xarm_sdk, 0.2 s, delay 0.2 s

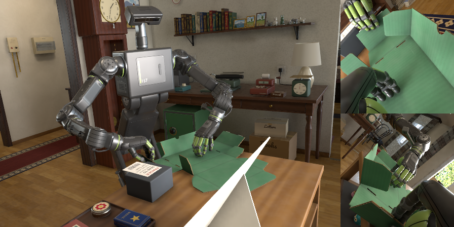R 466 -259 52, 18 43 -88, 1 90 44, 2, tips 15 35 125, 21 52 126, 4 53 126, -13 52 122, -28 56 109. L 486 7 17, 0 0 -100, -3 100 0, 61, tips 15 -9 125, 21 -84 125, 4 -85 125, -12 -85 122, -27 -84 111. Base. Camera 1386 -717 490, -82 52 -25, 55 83 -7
right.set_servo_cartesian([466.0, -258.8, 51.8, 153.3, 8.7, 174.8])
right.set_gripper_position(19)
right.move_thumb(15.3, 35.4, 124.8)
right.move_index(20.9, 52.5, 126.1)
right.move_middle(4.3, 52.7, 125.6)
right.move_ring(-12.9, 52.0, 122.1)
right.move_little(-27.7, 56.3, 109.0)
left.set_servo_cartesian([486.0, 7.1, 17.2, -179.7, 0.0, -178.0])
left.set_gripper_position(538)
left.move_thumb(15.4, -8.9, 124.6)
left.move_index(20.6, -84.3, 125.0)
left.move_middle(4.3, -85.0, 125.2)
left.move_ring(-12.4, -85.4, 121.6)
left.move_little(-26.6, -83.7, 110.7)
base.move(0.0, 0.0, 0.0)

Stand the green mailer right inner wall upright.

right.set_servo_cartesian([467.0, -254.9, 56.4, 157.4, 8.8, 175.4])
right.set_gripper_position(0)
right.move_thumb(16.2, 51.9, 118.2)
right.move_index(19.9, 42.3, 122.0)
right.move_middle(4.3, 47.9, 122.8)
right.move_ring(-11.9, 48.8, 121.2)
right.move_little(-27.6, 49.2, 109.0)
left.set_servo_cartesian([484.2, 9.5, 2.2, -179.5, -0.4, -178.5])
left.set_gripper_position(406)
left.move_thumb(11.3, -16.9, 124.6)
left.move_index(20.5, -83.8, 124.7)
left.move_middle(4.2, -85.0, 127.2)
left.move_ring(-12.4, -84.6, 121.6)
left.move_little(-27.1, -87.6, 109.5)
